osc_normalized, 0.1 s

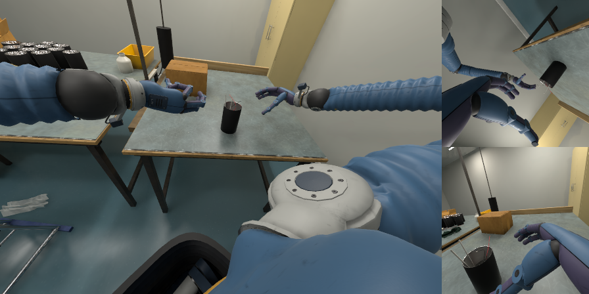R 381 -709 179, 64 52 -57, 70 -70 15, 116, tips 15 -27 138, 23 111 142, 7 111 142, -11 111 138. L 480 -334 300, 51 -86 -7, 84 48 26, 87, tips 15 10 141, 24 -92 142, 6 -92 142, -9 -31 70. Camera 119 -69 504, 41 -58 -70, -74 -66 12

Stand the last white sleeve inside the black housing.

done
